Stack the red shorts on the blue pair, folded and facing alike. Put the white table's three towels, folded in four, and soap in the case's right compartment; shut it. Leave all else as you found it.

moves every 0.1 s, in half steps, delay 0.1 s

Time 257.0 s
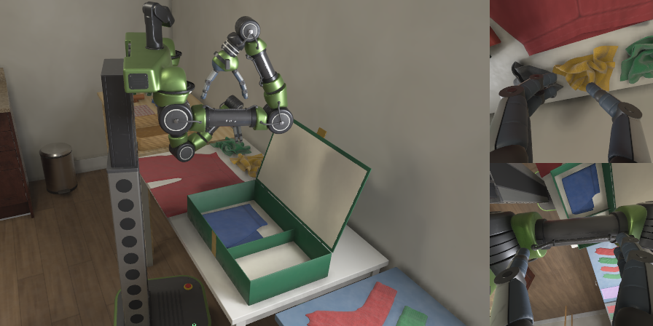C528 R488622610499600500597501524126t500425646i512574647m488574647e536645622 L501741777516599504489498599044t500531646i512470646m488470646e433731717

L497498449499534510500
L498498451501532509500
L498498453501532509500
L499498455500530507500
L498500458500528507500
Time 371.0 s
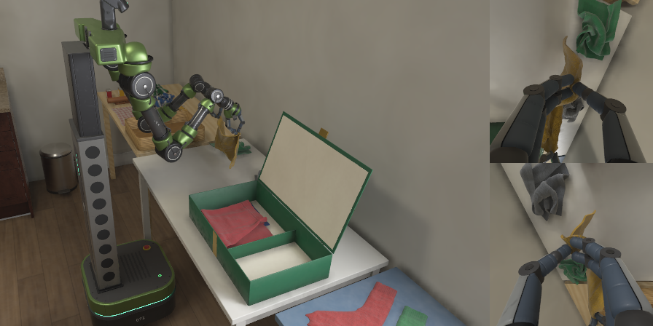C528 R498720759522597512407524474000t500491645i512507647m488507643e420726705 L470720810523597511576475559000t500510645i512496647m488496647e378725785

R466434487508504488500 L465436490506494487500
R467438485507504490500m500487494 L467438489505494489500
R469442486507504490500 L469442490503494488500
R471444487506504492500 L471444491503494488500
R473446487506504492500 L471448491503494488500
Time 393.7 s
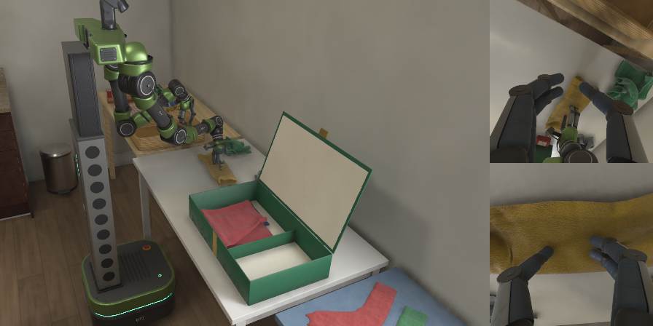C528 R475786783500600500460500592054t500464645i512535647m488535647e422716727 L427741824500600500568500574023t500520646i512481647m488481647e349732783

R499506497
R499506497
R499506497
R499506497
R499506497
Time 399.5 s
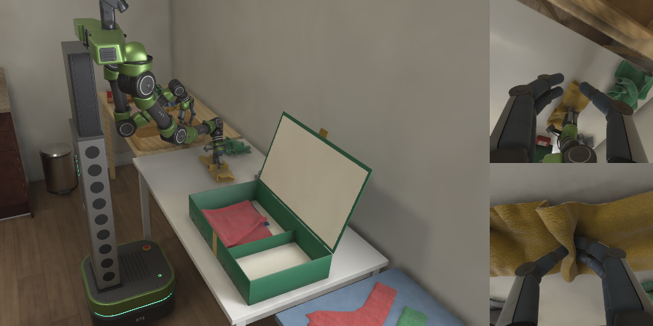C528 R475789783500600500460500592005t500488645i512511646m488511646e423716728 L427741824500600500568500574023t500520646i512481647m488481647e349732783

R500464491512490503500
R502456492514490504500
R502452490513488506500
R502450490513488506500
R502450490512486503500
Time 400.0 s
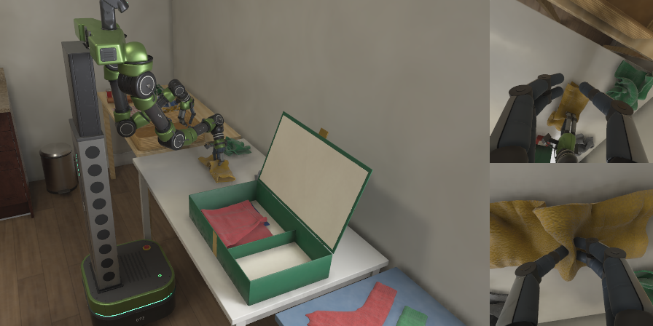C528 R475781782497600508454491589005t500488644i512511646m488511646e420719722 L427741823500600500568500574023t500520646i512481647m488481647e349732783

R503448488511482501500
R505444485509478500500
R506440483508474497500
R507436481508472497500
R507436479509470495500
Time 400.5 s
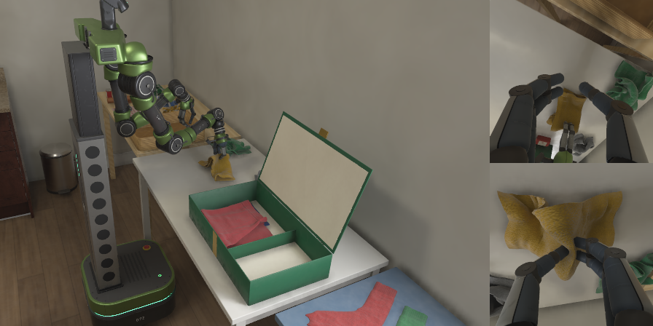C528 R476770780495599515442485580005t500489644i512511646m488511646e419722717 L427741824500600500568500574023t500520646i512481647m488481647e349732783

R509434476509468495500
R510434474507466494500
R512436475505464494500
R512438475502462490500
R512442475499462488500
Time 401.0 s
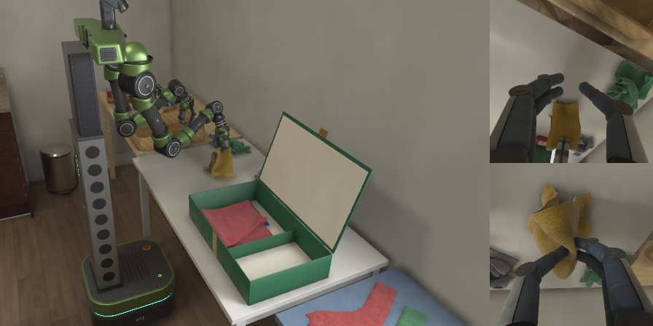C528 R478756775494598519425483564005t500489644i512511646m488511646e417725712 L427741823500600500568500574023t500520646i512481647m488481647e349732783

R511444472498460486500
R511446472496460485500
R512450470496458485500
R512452470493460486500i500478489
R513452471495460487500
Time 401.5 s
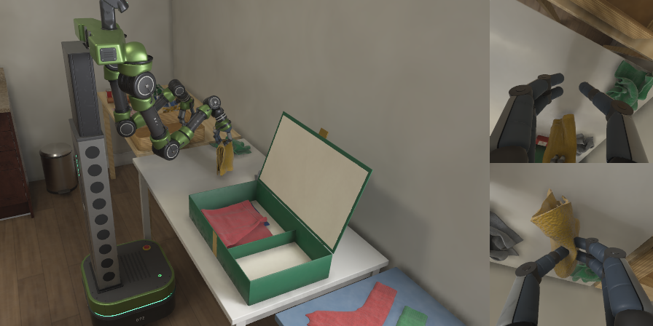C528 R481746770499599516409492540004t500489644i512510646m488510646e416726709 L427741823500600500568500574023t500520646i512481647m488481647e349732783

R513450471495460487500
R513452471496462485500
R511450472496464485500
R510450474496466485500
R510450474496466485500
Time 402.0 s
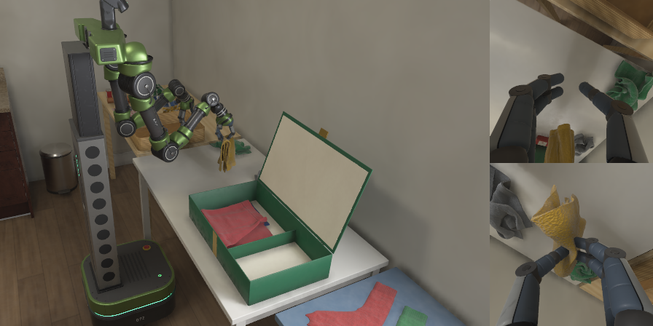C528 R484736764504599513401503514004t500489644i512510646m488510646e415727706 L427741823500600500568500574023t500520646i512481647m488481647e349732783

R509450476494468484500
R509450476495472482500
R508450477495474482500
R508452477496476485500
R506454478496476485500
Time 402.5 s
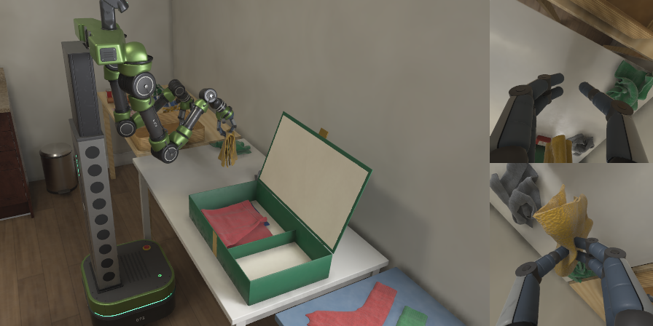C528 R487726760512599512401513494004t500489644i512510646m488510646e415727704 L427741823500600500568500574023t500520646i512481647m488481647e349732783

R506454478496476485500
R507456479496478485500
R507456479497478488500
R507460481497480488500
R504470486
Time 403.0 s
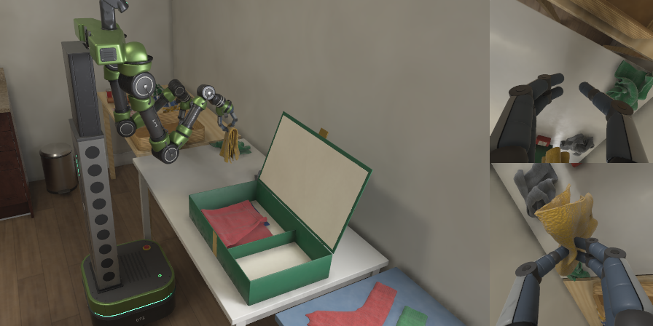C528 R489716755521597512406523476004t500489644i512510646m488509646e416727703 L427741823500600500568500574023t500520646i512481647m488481647e349732783

R501484494498492495500
hold
hold
hold
hold
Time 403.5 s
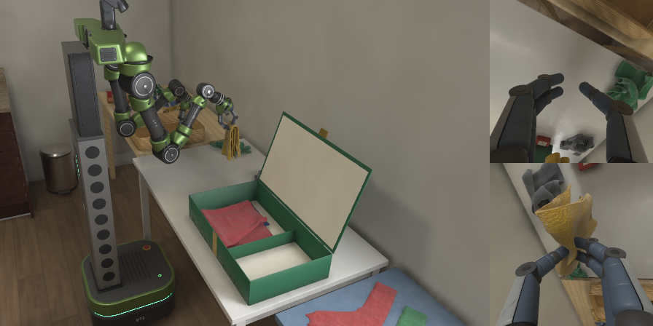C528 R489714754523597512408526471004t500489644i512510646m488509646e417727703 L427741823500600500568500574023t500520646i512481647m488481647e349732783

hold
hold
hold
hold
hold
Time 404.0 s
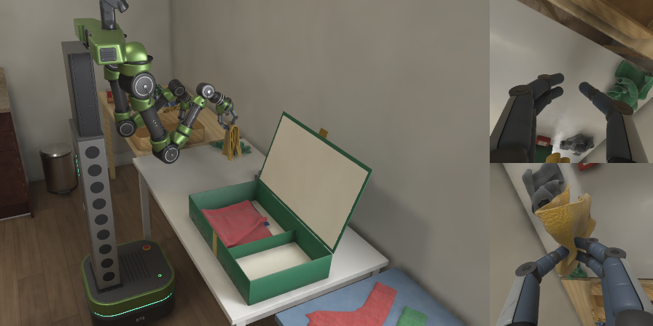C528 R489714754523597512408526471004t500489644i512510646m488509646e417727703 L427741823500600500568500574023t500520646i512481647m488481647e349732783

hold
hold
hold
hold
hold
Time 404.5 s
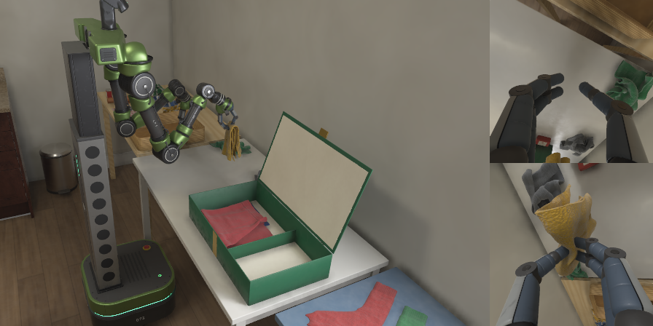C528 R489714754523597512408526471004t500489644i512510646m488509646e417727703 L427741823500600500568500574023t500520646i512481647m488481647e349732783

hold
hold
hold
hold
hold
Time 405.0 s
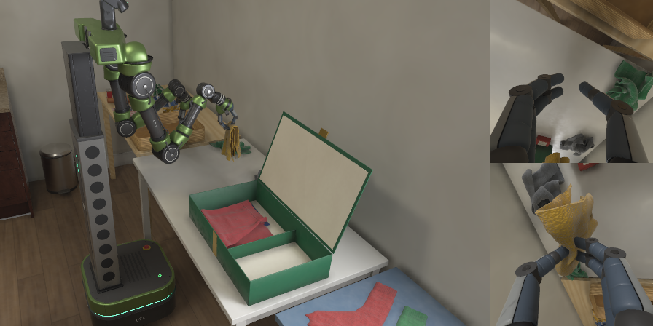C528 R489714754523597512408526471004t500489644i512510646m488509646e417727703 L427741823500600500568500574023t500520646i512481647m488481647e349732783

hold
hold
B500498500
B500494500
B499487500
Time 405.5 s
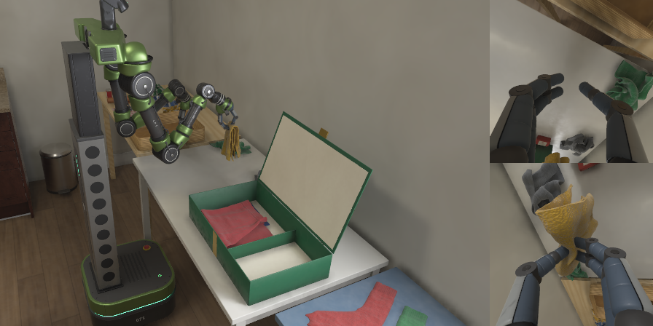C528 R489714754523597512408526471004t500489644i512510646m488509646e417727703 L427741823500600500568500574023t500520646i512481647m488481647e349732782

B499480500
B499473500
B499467500
R501500494 B498461500
B497456500
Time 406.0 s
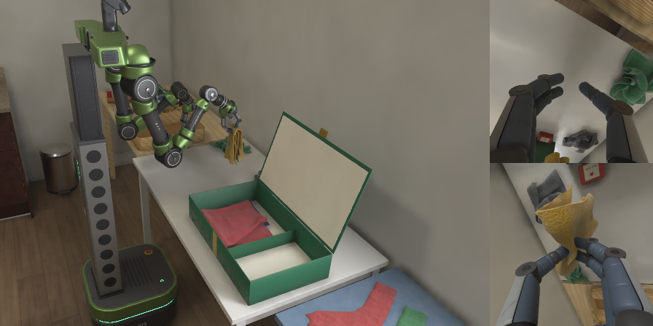C528 R494714744523597512408526471004t500489644i512510646m488509646e421727693 L432741813500600500568500574023t500520646i512481647m488481647e353732772

B497451500
B497446500
B497441499
B497437499
B497433500
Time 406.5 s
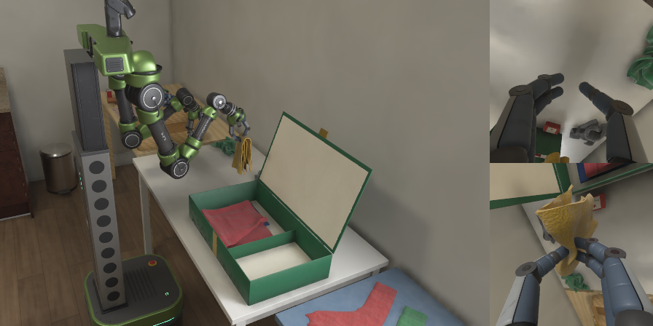C528 R506714717523597512408526471004t500489644i512510646m488509646e432727669 L444741786500600500568500574023t500520646i512481647m488481647e364732748

B497430500
B496428500
B496427499
B496426500
B497425500
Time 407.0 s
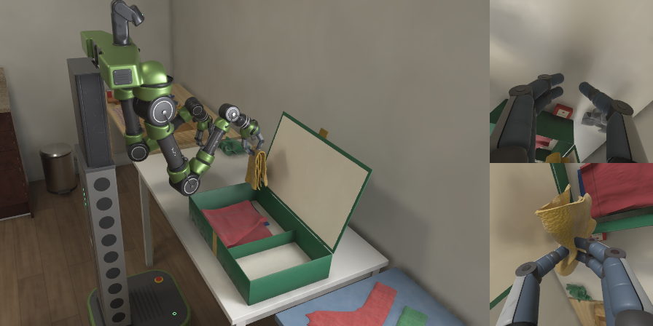C528 R522714683523597512408526472004t500489644i512510646m488509646e447727635 L460741752500600500568500574023t500520646i512481647m488481647e380732715

B497424500
B496425499
B496426499
B496428500
B497430500
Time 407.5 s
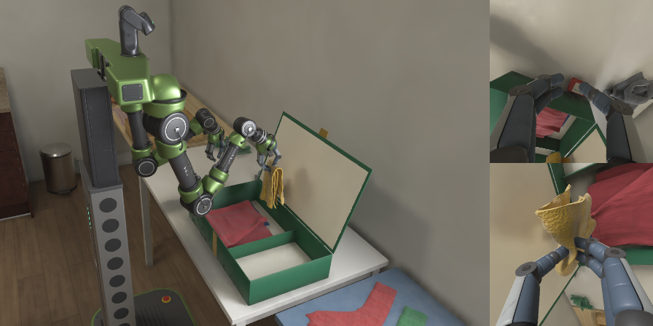C528 R539714647523597512408526472004t500489644i512510646m488509646e464727600 L477741716500600500568500573023t500520646i512481647m488481647e396732680

B497433500
B497437500
B497441500
B497445499
B497450499
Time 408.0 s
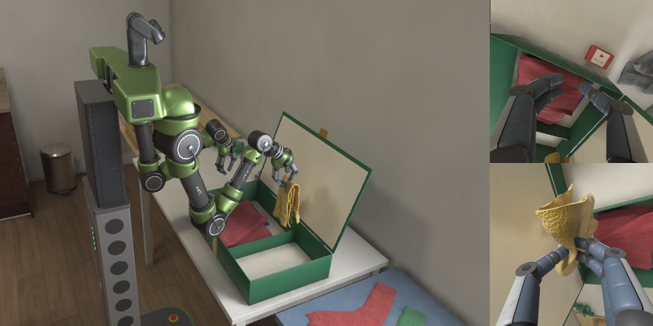C528 R553714616523597512408526472004t500489644i512510646m488509646e478727568 L491741686500600500568500573023t500520646i512481647m488481647e410732648

B498455500
B498461500
B499467500
B499474500
B499480500
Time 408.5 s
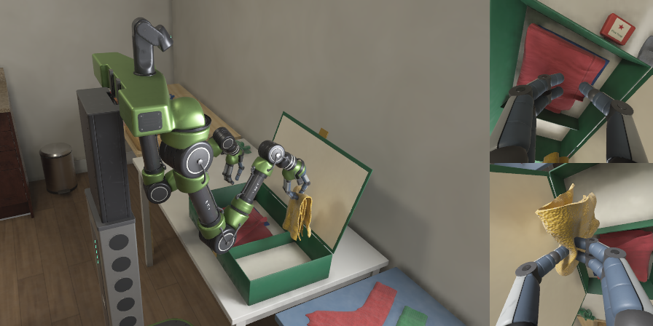C528 R561714597523597512408526472004t500489644i512510646m488509646e487727548 L500741666500600501568500573023t500520646i512481647m488481647e420732628

B499486500
B499493500
hold
hold
hold
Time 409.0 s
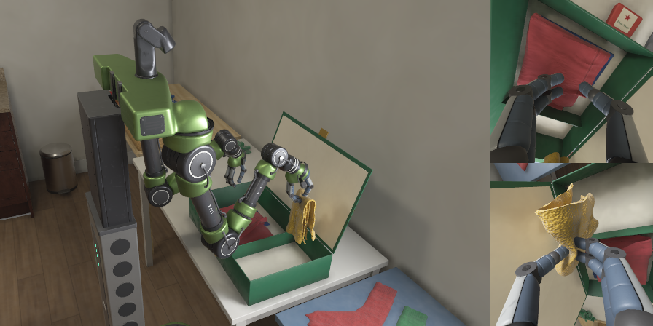C528 R563714592523597512408526472004t500489644i512510646m488509646e490727542 L501741662500600501568500573023t500520646i512481647m488481647e422732622

hold
hold
hold
hold
hold
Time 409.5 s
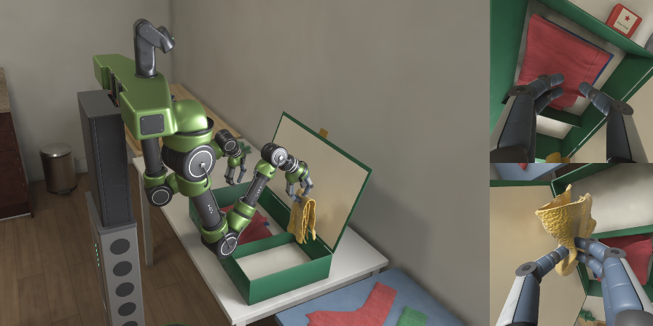C528 R563714593523597512408526472004t500489644i512510646m488509646e490727542 L501741662500600500568500573023t500520646i512481647m488481647e422732622

hold
hold
hold
hold
hold
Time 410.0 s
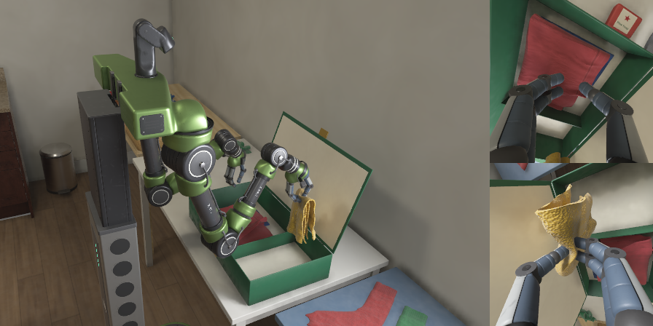C528 R563714593523597512408526472004t500489644i512510646m488509646e490727542 L501741662500600500568500573023t500520646i512481647m488481647e422732622

R504508500
R510516502499498502500
R514524502
R516526503499498502500
R516528503499498502500
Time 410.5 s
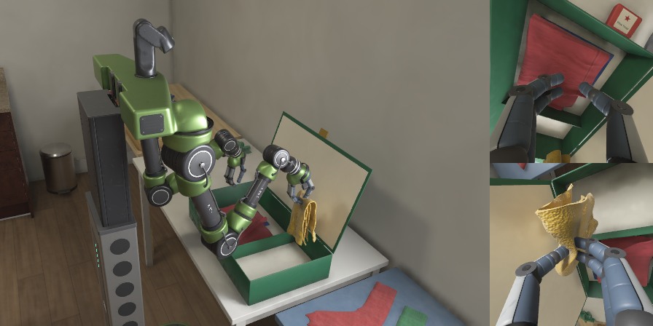C528 R565717593522597512407525471004t500489644i512510646m488510646e490727542 L501741662500600500568500573023t500520646i512481647m488481647e422732622

R516528503497498501500
R514528502497498501500
R514530502497498501500
R514532502498498504500
R514534502498496504500
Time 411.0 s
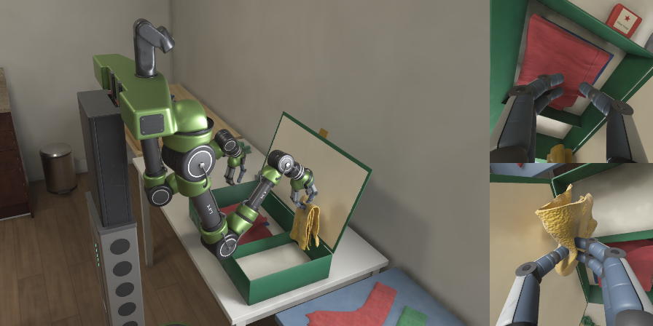C528 R568722594521597510407523470003t500489644i512510646m488510646e490728541 L501741662500600500568500573023t500520646i512481647m488481647e422732622

R513534501
R513536501499496502500
R511538500498498504500
R508540501498498504500
R506542501497498503500
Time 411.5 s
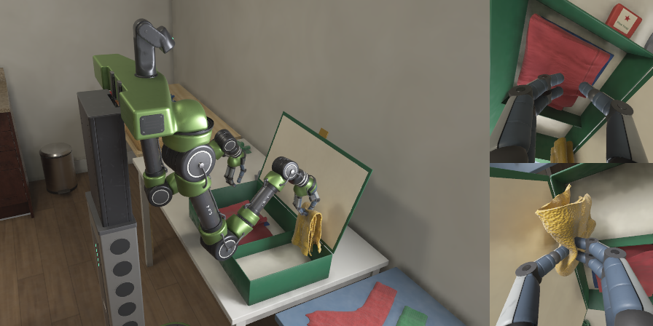C528 R571731595517598509407520468003t500489644i512510646m488510646e489728539 L501741662500600500568500573023t500520646i512481647m488481647e422732622

R504544500497496503500
R503546499
R500548500499496502500
R498550499500496500500
R496552498500494500500
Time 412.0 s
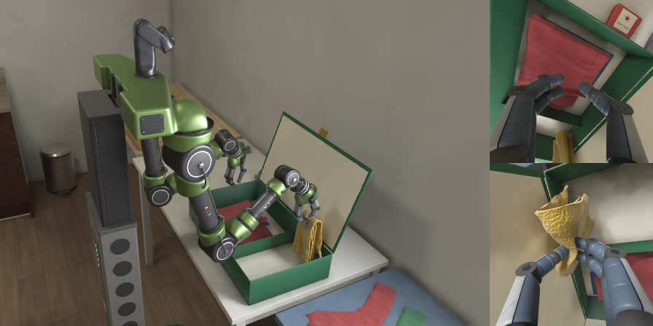C528 R572740595515598508408517466003t500490644i512510646m488510646e488729538 L501741662500600500568500573023t500520646i512481647m488481647e422732622

R495552498499494497500
R493550497499494497500
R487546494
R480542491501496498500
R474540486501496498500
